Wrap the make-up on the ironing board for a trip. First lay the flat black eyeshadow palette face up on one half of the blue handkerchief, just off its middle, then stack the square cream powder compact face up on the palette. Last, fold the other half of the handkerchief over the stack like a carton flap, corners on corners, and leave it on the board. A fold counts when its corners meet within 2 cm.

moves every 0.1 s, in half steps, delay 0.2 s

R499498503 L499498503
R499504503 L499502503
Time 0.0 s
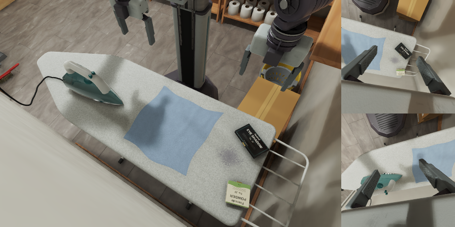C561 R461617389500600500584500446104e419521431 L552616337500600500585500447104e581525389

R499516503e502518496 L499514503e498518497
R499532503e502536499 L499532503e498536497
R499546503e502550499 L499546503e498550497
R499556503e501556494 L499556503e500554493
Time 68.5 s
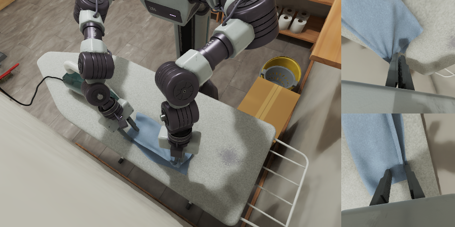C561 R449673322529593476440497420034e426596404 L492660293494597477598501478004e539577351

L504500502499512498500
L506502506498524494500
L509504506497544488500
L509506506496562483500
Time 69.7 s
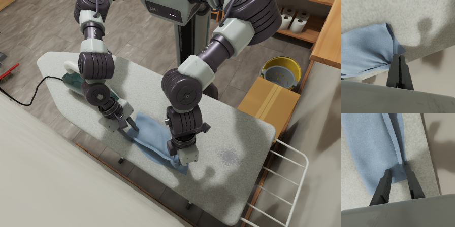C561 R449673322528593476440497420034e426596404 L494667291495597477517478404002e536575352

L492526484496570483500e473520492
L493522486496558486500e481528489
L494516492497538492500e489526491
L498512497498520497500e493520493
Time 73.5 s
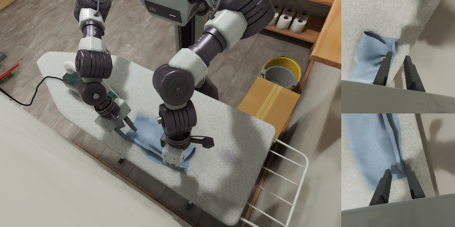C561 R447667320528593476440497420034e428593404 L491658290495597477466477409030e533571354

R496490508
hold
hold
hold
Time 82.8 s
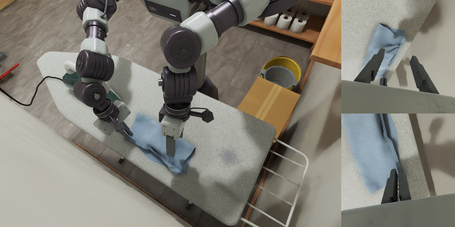C561 R448668317528593475440497420005e431594403 L489647301489594468468466411066e545563359

R494474528500500500540
R491454544500500500540
R491442559500500500540
R488432565500500500540
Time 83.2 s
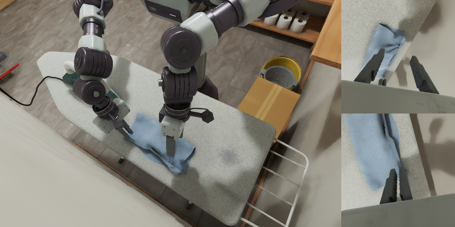C561 R448665320528593476440497420016e425587406 L489647301489594468468466411066e545563359

R490434564500500500536
R492446553
R494462538
R497482521
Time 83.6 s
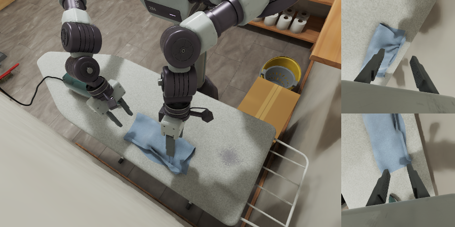C561 R446652331528593475440496420052e413573414 L489646301489594468468466411066e545563359

R498492508
hold
hold
hold
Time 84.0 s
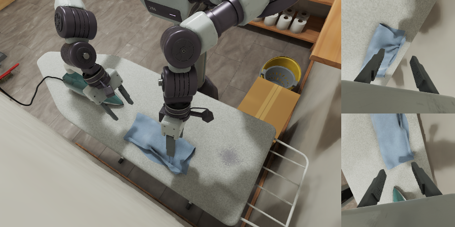C561 R445649334528593475440497420065e411571416 L489647301489594468468466411066e545563359

hold
hold
R498500501
hold
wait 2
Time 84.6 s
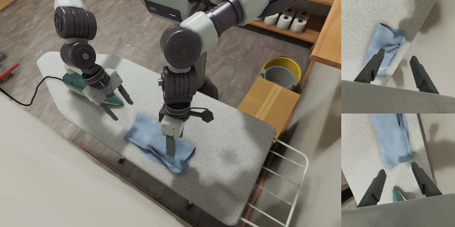C561 R445649334528593475440497420065e411571415 L489647301489594468468466411066e545563359

R497512485498500504460 L501512487500500500460
R491528465494498509460 L504526471500500500460
R487546441489498512460 L507544452500500500460
R484552429487498516460 L508552444500500500460
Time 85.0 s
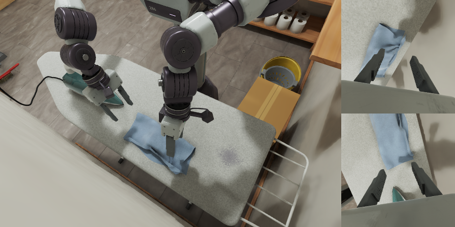C561 R444651331526593474441494420057e415573413 L489649299489594468468466411058e544565358

R482556426485498517460 L509556441498500501460
R482556430485498517468 L508554444497500499467
R484554443487498513500 L507550457
R489550462491498508500 L504546471
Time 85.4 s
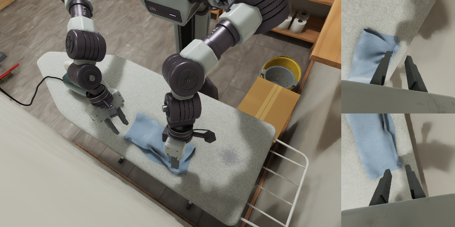C561 R441663316516593467443481420022e426586406 L491660286489594469469467411023e539573353

R496538486 L504538488
R503526505 L503530498
R508514519498502501500 L502520506
R508508523 L503516508
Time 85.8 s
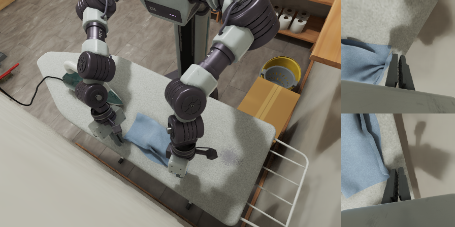C561 R440671311513592464445477420005e431595403 L492669282489594468468466411005e537578351

R508504519 L503516508
R507504514 L504518507
R505508511e501516497 L504516507
R502506511e502522496 L502512506
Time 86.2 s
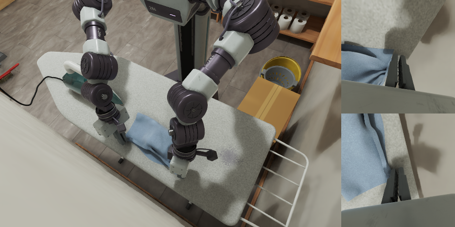C561 R442673313513592463444476420005e428592404 L492672283489594468468466411005e538580350

Re505518497
R500496507 L499496506
R501486504 L499486503
R501474504 L499472503
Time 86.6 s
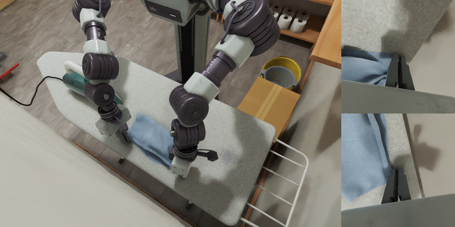C561 R442674314513592463444476420005e427594404 L493674283489594468469466411005e538581350

R501462504 L499462503
R500462507 L501460504
R499472506 L499472503
L499488503
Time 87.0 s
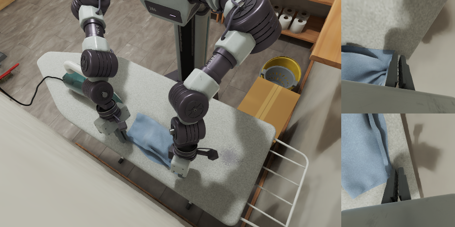C561 R443668314513592463444476420005e428590404 L493668283489594468468466411005e539578351

hold
hold
hold
R500492514500500500540 L498488511500500500540
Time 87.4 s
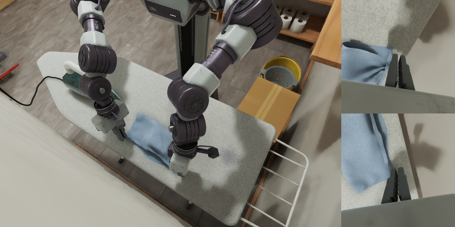C561 R442667314513592464444476420005e428589405 L493667283489594468468466411005e539577351

R501482523502500499540 L496478519500500500540
R501470538504500495540 L493464533500500500540
R503458548504500492540 L491452544500500500540
R504450557504500492540 L488442551500500500540
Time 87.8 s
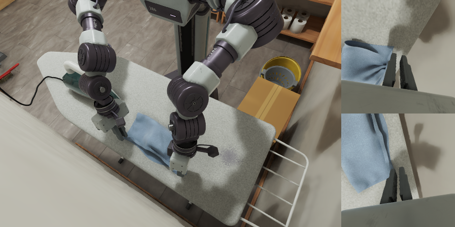C561 R443664317514593465444478420020e425585406 L492664286489594468468466411024e540574352

R505448562507500493536 L488438554500500500532
R506450559507500493500 L489440553e513472516
R505454554507502493500 L492446549
R505464540506502494500 L494460538
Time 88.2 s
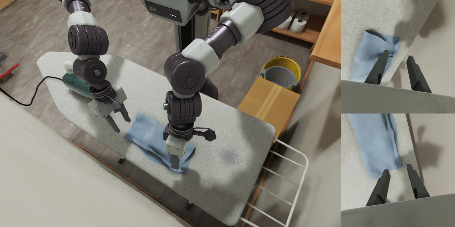C561 R444654328518593468443483420056e415575412 L490652296489594467469466412060e544567357

R503476529504500495500 L493472526
R501488516 L496486515
hold
hold
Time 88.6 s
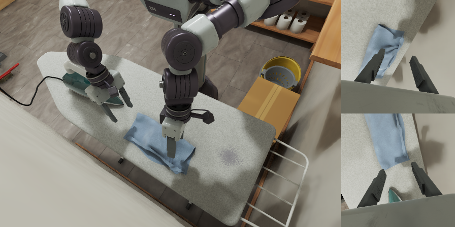C561 R445649333521593470442487420065e411571416 L489647301489594468469466411065e546563359

hold
hold
R505510497502500499460
R510524486502502496460
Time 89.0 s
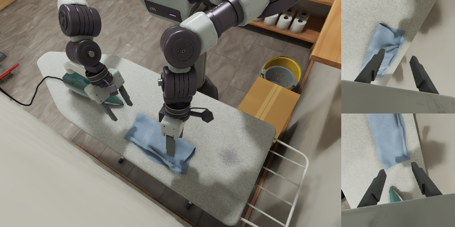C561 R445649333521593470442487419065e411571416 L489647301489594468468466411065e545563359

R518544473504502495460
R524556464504502492460
R526564463506500491460
R524562464504502492465
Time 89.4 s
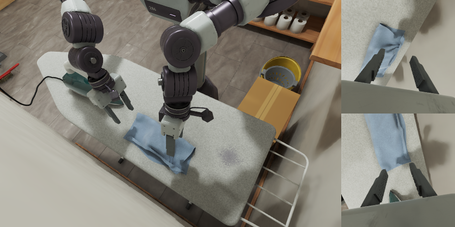C561 R447655329523593472441491420047e417579410 L489646301489594468468466411065e545563359

R518558473504502495500
R512552485
R505544497499500498500
R499534503
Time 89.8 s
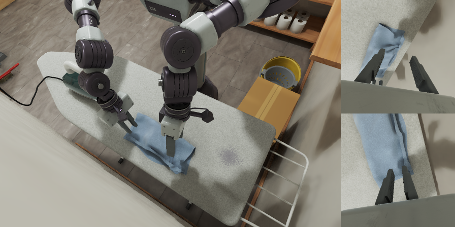C561 R451668322528593476440497420011e426591404 L489647301489594468469466411065e545563359

R498522504
R498512504500500500500
R496506501
R493500500
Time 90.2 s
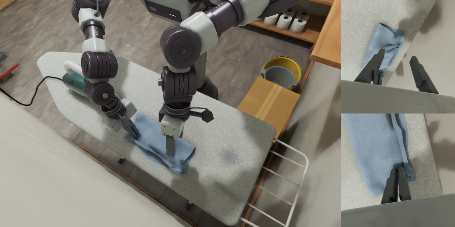C561 R452674322528593475440497420006e426595404 L489646301489594468468466411065e545563359

R490500499
R488498501
R492488503
R496478505
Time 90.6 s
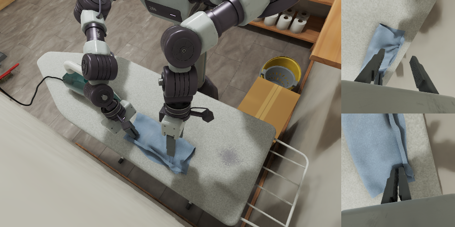C561 R451674321528593476440497420006e428596403 L489647301489594468469466411065e545563359

R499470506
R499472506
hold
R501492504
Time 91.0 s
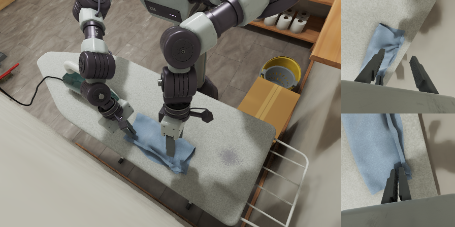C561 R450670320528593476440497420006e427593404 L489647301489594468468466411065e545563359

hold
hold
hold
hold
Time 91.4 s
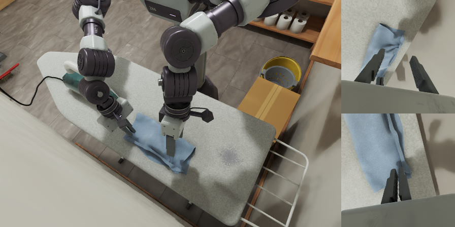C561 R450669320528593476440497420006e428592404 L489647301489594468468466411065e545563359

hold
R498498508
hold
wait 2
R499486513500500500540
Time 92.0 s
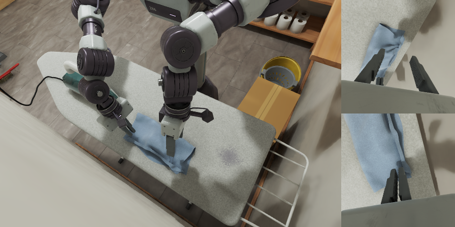C561 R450669321528593476440497420006e427592404 L489647301489594468468466411065e545563359

R496474522500500500540
R487452535500500500540
R483436547500500500540
R482426553500500500540
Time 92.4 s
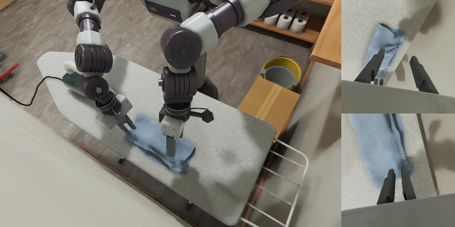C561 R449665324528593476440497420025e422587406 L489647301489594468469466411065e545563359

R484428552
R487442542
R491460530
R497482517
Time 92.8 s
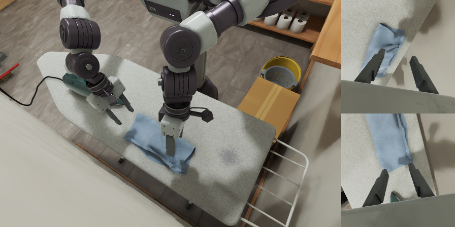C561 R446650333528593475440497420064e412575413 L489646301489594468468466411065e545563359

R498492508
hold
hold
hold
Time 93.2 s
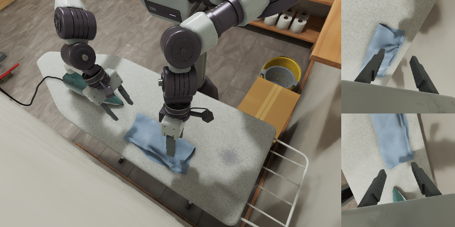C561 R445649334528593476440497420065e411573415 L489647301489594468469466411065e545563359

hold
hold
R499500503
hold
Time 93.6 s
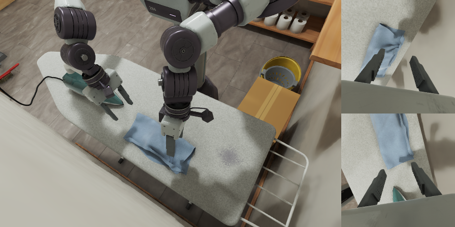C561 R445649334528593476440497420065e411573415 L489647301489594468468466411065e545563359

hold
R499498503
